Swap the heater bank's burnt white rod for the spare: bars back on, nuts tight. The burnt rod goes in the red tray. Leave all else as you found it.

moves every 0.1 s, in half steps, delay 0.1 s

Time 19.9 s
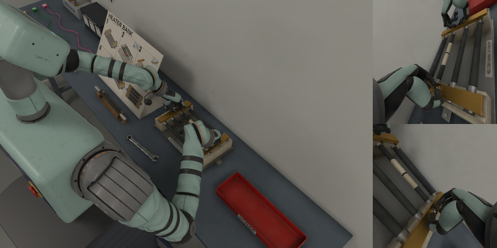C550 R523739420500600500570500571004t515528590i515554590m505536563e495710331 L487738465501600500400501491002t514473591i516453588m505464562e393675470

R500502500500466500500t500498500i500500501 L493510501500470503500
R501502501500454500500t500501499i500496500m500500498 L494510503499458501500t500498499i499498503
R501502501500444500500t501505497i501493498m500500497 L491510502500448500500t501493497i500501501m500500498
R500502500500434500500t500507497i501493498 L490510501501438501500t501489496i500503500m500500497
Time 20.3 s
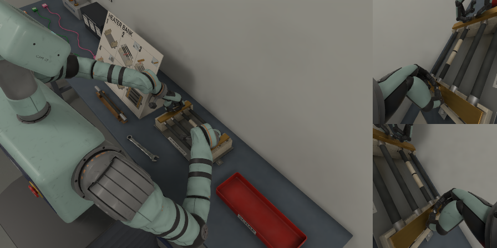C550 R523739420500600500543500590003t515529589i515551590m505536561e505705327 L487738465501600499408500461001t514472590i516453588m505464562e392682467

R501500501499424501500t501508497i501494498m500500497 L492510500501430501500i500505500
R500500503499416501500m500500497 L492510500501422501500m500500497e527548450
R498500504499410501500i501494498 L492512500501418501500m500500497e539548442
R497500503499408501500t500507497m500500497e545456532 L492512500501416501500i501506499e547548430
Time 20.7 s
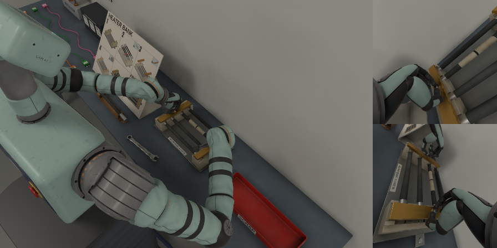C550 R523739420501600500490500599002t516529589i515551590m505536558e517697325 L486738465500600500437500422000t514471590i516452588m505464559e396689460

R496500504500410503500 L493514498501416501500t501492496m500500497e554544423
R496500504501414501500 L493514498501420501500e558532422
R494500503500420500500m500500498 L493514498499426501500e558522424
R493502504500428500500 L493512498499434501500m500500498e555510436
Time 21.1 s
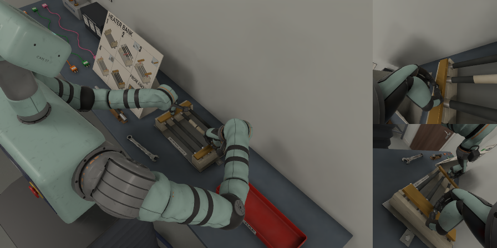C550 R523739420500600500430500572002t516529589i515551590m505536556e525689334 L486738464501600500494500400001t515471590i516452588m505464556e407698444

R493502504500436500500 L494512500501444501500
R494502503500448500500m500501499 L494512500501454501500
R494502503497460500500 L494512500500464503500m500499499e533488477
R494502503497478500500 L494512500500478503500
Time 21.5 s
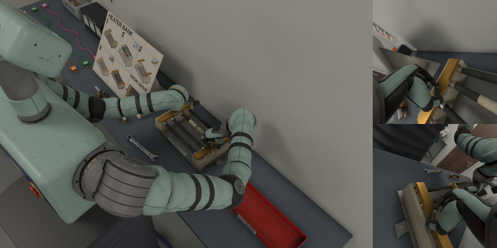C550 R523739420500600500405500532002t516529589i515550590m505537554e526684348 L486738464500600500536500407001t514472589i516452588m505463554e420698432

R494502503500492500500
Rt499509497i501495498m500501499
hold
hold
Rt499504498i500497499 Lt501495498i500503500
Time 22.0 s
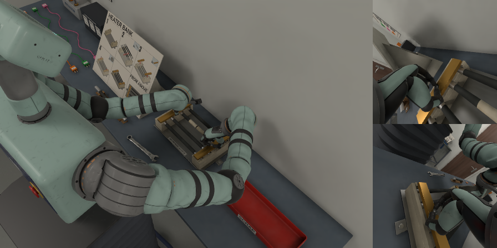C550 R523739420500600501404500529003t516529589i515550590m505538553e525683349 L486738464500600501539501408002t514472589i516452588m505463553e421697431

R496502501499502499500t500500499i500499500m500499501 L494514500500502500500t500499500i500501500e495498510
R496502501499506499500t500499500i500501500 L494514500500506500500t500501500i500499500e491500514
R497502503500514500500t500498500i500502500 L493512498497514500500t500502500i500498501e485502516
R499500501500534500500t500498500i500504500 L494510497497530500500t500502500i499497502e470504533
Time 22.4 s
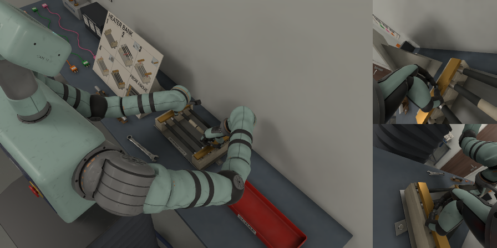C550 R522739421500600500406500535004t517527589i516550589m505537554e526684347 L486739464500600501534500406003t514473589i517453585m505463553e419697433

R497498500500554500500 L494508497499548501500t500502500i499496503e456502549
R497498500500576500500t500498501 L496506498499570501500t500502500i499496504
R497496500500594500500i499501501e490528427 L496504498497586500500i499496505
R499496499500606500500t500499501 L496502501497598500500t500502501i499496506
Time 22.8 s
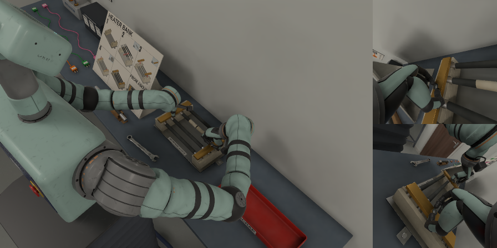C550 R523739421501600499431501573007t516525589i515553589m505537554e526687338 L486739464500600501493501400006t514475589i516451584m505463553e411697443

R501496499501612499500e470538441 L497502503499604501500t500501500i499496506
R501496499503614500500t500499500 L497502503499606501500t500499500i499496506
R500496497503614500500m500500502e427562483 L500502503497606500500t500499500
R500498497501608499500t500499500i500501500m500500504 L499502501497600500500i499496505
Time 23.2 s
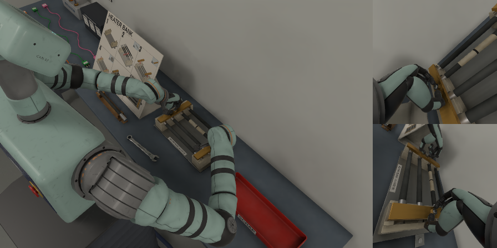C550 R523739420499600499520501598008t516524590i515553590m505537554e515699325 L487738465500600501418500443007t514475589i516449587m505463553e395683465

R499498499502600496500t499500501i500501501m500499506 L499504501497590500500i499496505
R497498497502580496500t499500501i500502501m500500505 L497504500497572500500
R496498498500558497500m500500504 L497504500499550501500
R497498500499532499500 L499506499499526501500
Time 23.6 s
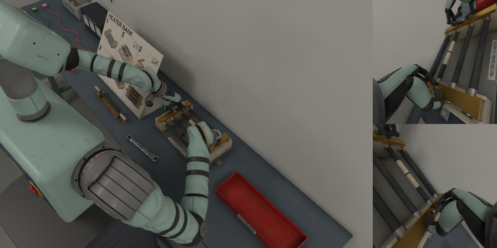C550 R523739420499600500569500572009t515524590i515555591m505537560e501707329 L487738465500600500400500490007t514475590i516448589m505463553e393673472

Rt500499500
L496506498500502500500
R500498497i499501501
hold
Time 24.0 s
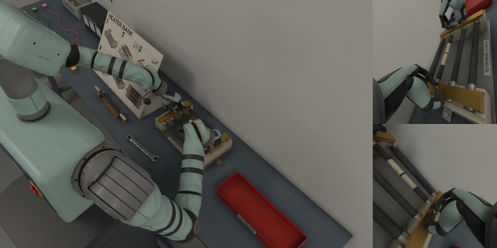C550 R523739420499600500575500566010t515523590i515555591m505537561e496709332 L487738465501600500400501498007t514475590i516449589m505463553e394671473

Rt500503500i500498501m500500501 Lt501498501i499497505m500501509
R500500500t500505500i501496500 Lt500496501i499501504
R500502500i501495500 Li499502503
R499502499500498500500i501495500m500500501 L496508498500498503500t500496500i500502502
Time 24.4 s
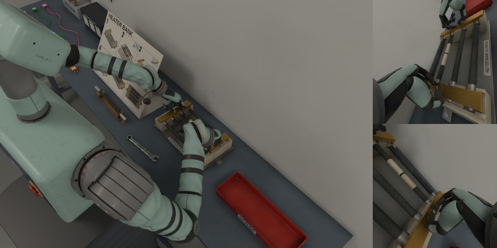C550 R523739420500600500575500566006t515526590i515553591m505537562e496709332 L487738465501600500400501498004t514473591i515449590m505464561e394671473

R499502499500496500500i500500501 L494508500t500501500i500503502
R499502499500492500500t499498500 L494506500500494500500
R499502499500488500500t500500499i500497499m500500499 L494506500500488500500
R499500499500478500500t500503498i500494498m500500497 L494508500500478503500i500503502
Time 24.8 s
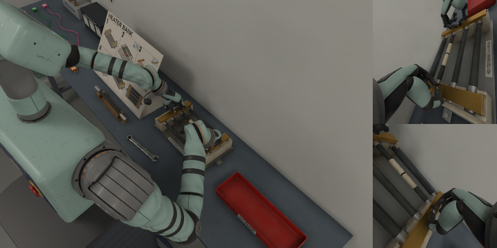C550 R523739420500600500572500569004t515527590i515552591m505537562e497709331 L487737465501600500400501494004t514473591i515451590m505464562e394671473

R497500500500466500500t501507497i501492497 L493508501500468503500i500503502
R497500500500452500500m500500497 L492506500501458501500i500503502
R497500500500442500500t501508497i502492497m500500497 L492506500500448500500i500503502
R497498500499432501500 L492508500500438500500t501497499i500499501
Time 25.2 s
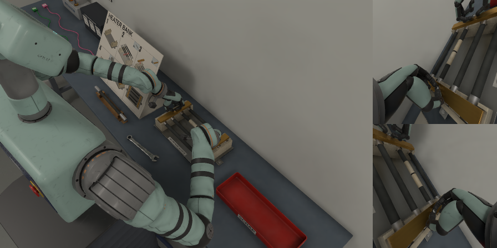C550 R523739420500600500543500590003t515528590i515550590m505537559e508703326 L487737465500600499407500462002t514474591i516454590m505464562e393678469

R497498500499424501500i501491497m500500497 L490508498501430501500t501493497i500502499m500500498
R496498501500416500500 L490508498501422501500t501490495i501505497m500500497
R496498501500410500500m500500497 L492508497500416500500t501491496i501507498
R496500501499408501500e543456534 L492508494501414501500m500500497
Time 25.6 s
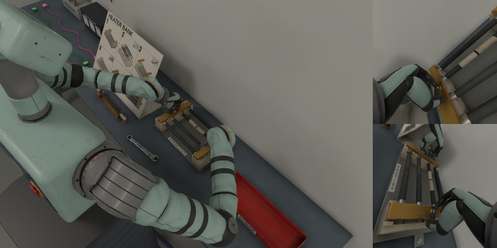C550 R523739421501600500482500598002t514528590i515549591m505537555e523692326 L486738465500600499444499417001t514472590i516453589m505464560e398689459

R494500500499408501500 L493508495501416501500m500500497
R494500500501412501500m500501498 L495508494501420501500
R494500500501420501500 L495508494501426501500t501491496i501506498m500500497e558522430
R494500500500428500500 L495508494501436501500
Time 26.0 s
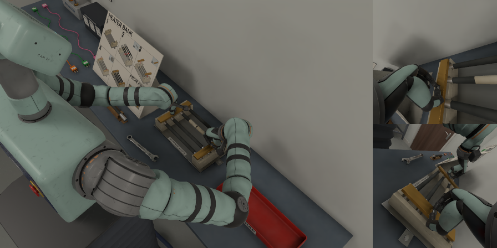C550 R523739421500600501425499566003t515528590i515549591m505537553e527686337 L486737465501600499501499400001t514472590i516453589m505464557e411697443

R494500500499438499500 L496508496501442501500
R494500500499450499500 L497508497501452501500m500500498
R496502498499460499500 L497508497501464501500
R496502498499478499500 L497508497500480500500
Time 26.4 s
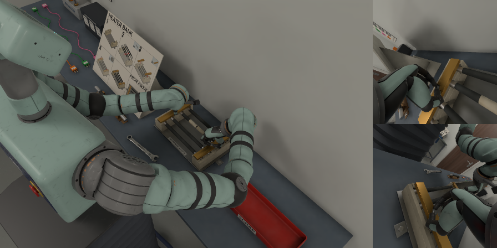C550 R522739421500600501405500532003t515527590i515548591m505538553e527682348 L486737464500600500537500407001t514472590i516453589m505463554e420697433

Lm500499499
R496502498500498500500
hold
hold
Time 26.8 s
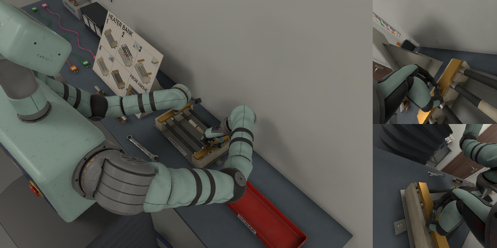C550 R522739421499600500404499529003t515527590i515548591m505538553e527682348 L486738464501600500539500408001t514472590i516453589m505463553e421697432

R497498500500500500500
hold
hold
hold
R497498500
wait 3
Ri501494496
R497500500t501504498i501497498 Lt501496498i500503499
R497502500499502499500t500499500i500500501 L497510500t500501500i500501500
R497502500499508499500i500501500 L496510498500506500500i500499500
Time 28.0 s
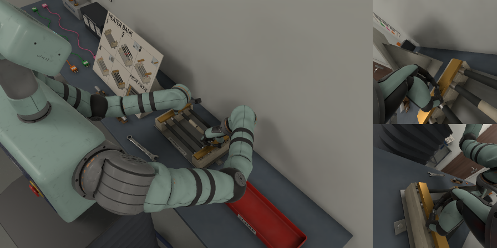C550 R522739421499600500404499529004t515527590i516548591m505538553e527682349 L486738464500600500539500408002t514472589i516453588m505463553e421697433

R497500500499516499500t500498500i500502500 L497508497500514500500t500502501i500498501
R497500500500534500500t500498500i499503500 L497506497499530501500t500503501i500497502
R499498499500554500500t500496500i499504500 L497506497499550501500t500504500i500495502
R499498499501576499500t500496501i499505501 L496504498500570500500i499495503e439494570
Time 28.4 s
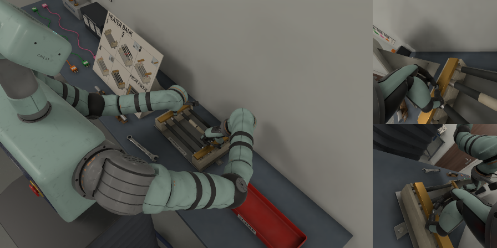C550 R522739421500600499415500552007t514524590i515551590m505538553e527684342 L486738464500600500517500401005t514475590i517452587m505463553e414698438

R500496500501594499500 L496504498499586501500t500501500i499494504
R501496499500606500500e490522430 L496502501499598501500
R503498500500612500500i499502501m500500501 L498500504497604500500i499496504
R503498500501614499500t500502500e456548459 L498500504497606500500i499496504
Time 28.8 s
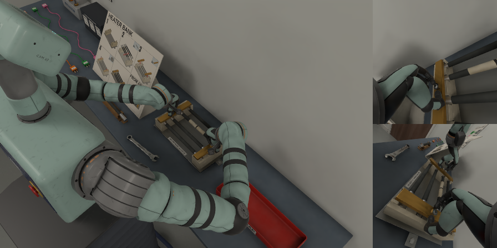C550 R523738421500600498477502597012t514521591i515554591m505538553e526689327 L486738464500600501448501415008t514476590i516449588m505463553e400690457

R500498497503614497500 L498500504497606500500i499496504
R500498497503608497500 L500500503496600501500
R499498496501598499500i499502500 L500502500497590500500i499497504
R497500497500580497500 L500498500499570499500i500501500m500501502
